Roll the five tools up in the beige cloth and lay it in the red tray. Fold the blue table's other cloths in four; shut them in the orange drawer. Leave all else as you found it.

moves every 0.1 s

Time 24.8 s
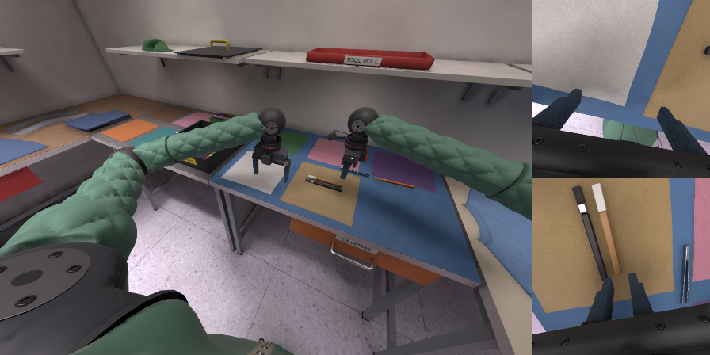C541 R579613384500600500544500590023e663570291 L505611381500600500591500459110e384588371

R547499501500498500500e516499479
R548499501e514499481
R550499502500499500500
R548499502500499500503
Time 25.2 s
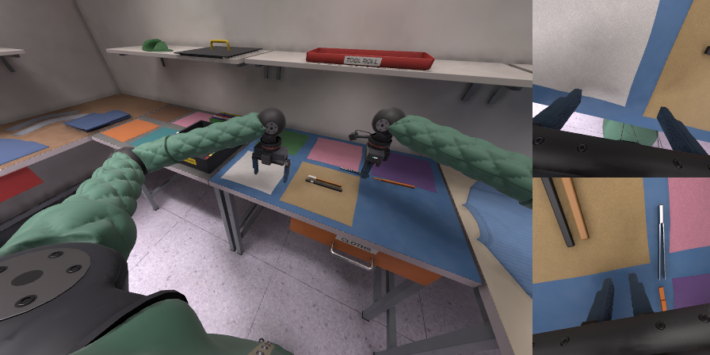C541 R599613386500600500542500591023e670569281 L505611381500600500591500459110e384588371

R549499502
R549499501501499500500
R548498501501498500500e508498487
R548499501e507498488
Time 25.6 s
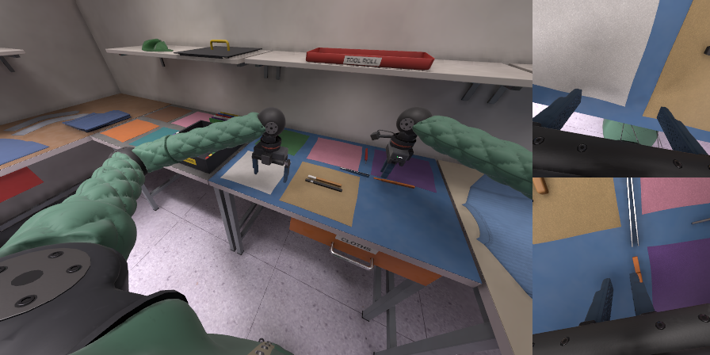C541 R620613387499600500540500592026e675568273 L504611381500600500591500459110e383588371

R541502501500499499500e504499493
R531507501
R518511500
R507513499
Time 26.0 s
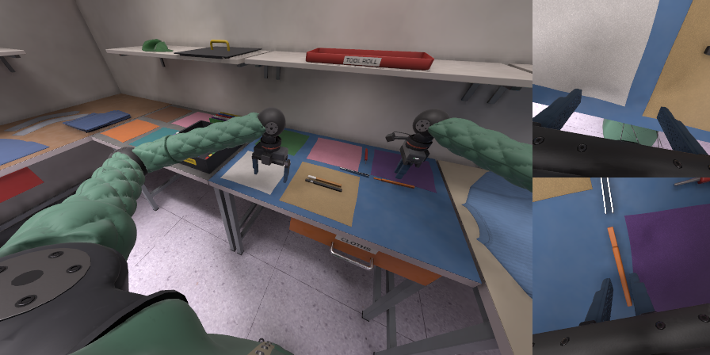C541 R633616388500600500539500592026e677568269 L504611381500600500591500459110e383588371

R501508499
R500501499
hold
hold
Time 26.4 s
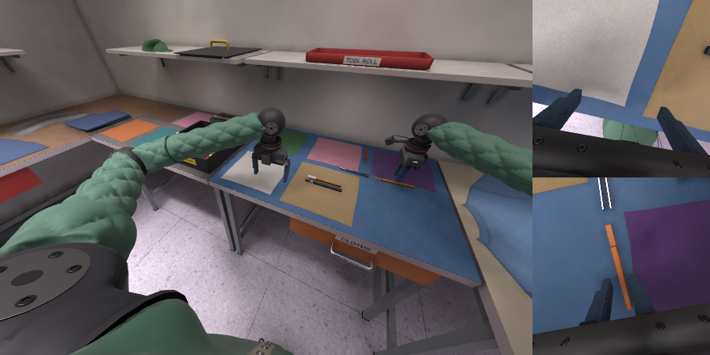C541 R634618387500600500539500592026e677569268 L504611381500600500591500459110e383588371

hold
hold
hold
R499499500
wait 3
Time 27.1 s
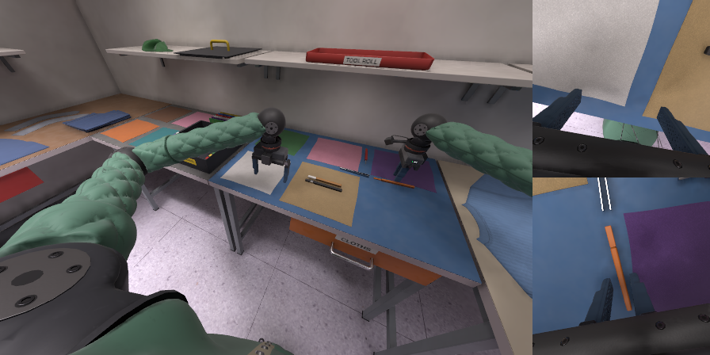C541 R633619388500600500539500592026e677569269 L504611381500600500591500459110e383588371

R500502498
R499506499500500500497
R499511499
R499512499
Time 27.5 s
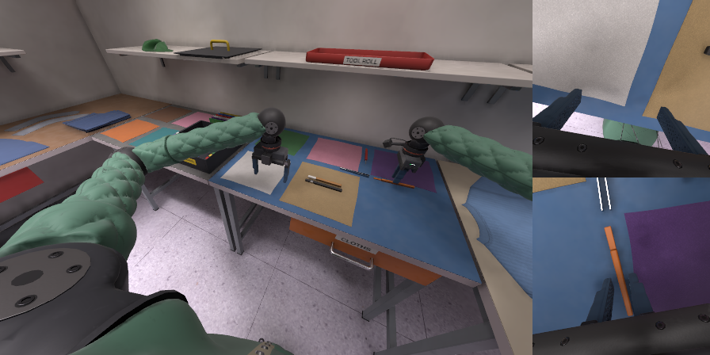C541 R633622388500600500539500592023e677571269 L504611381500600500591500459110e383588371

R500510499
R500506499
R499502499
hold
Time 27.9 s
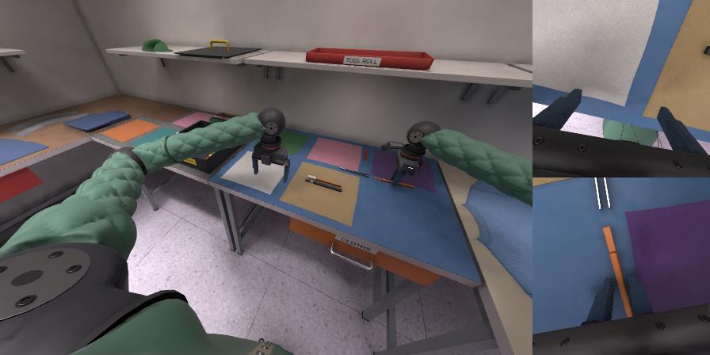C541 R633625388500600500539500592023e676572269 L504611381500600500591500459110e383588371

hold
hold
R500499499500500500477
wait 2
R500498499
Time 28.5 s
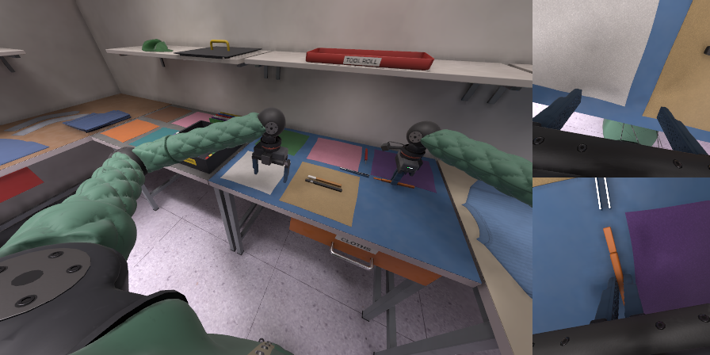C541 R633625388500600500539500592009e676572269 L504611381500600500591500459110e383588371

hold
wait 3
R499489499
R497480499
R492475499
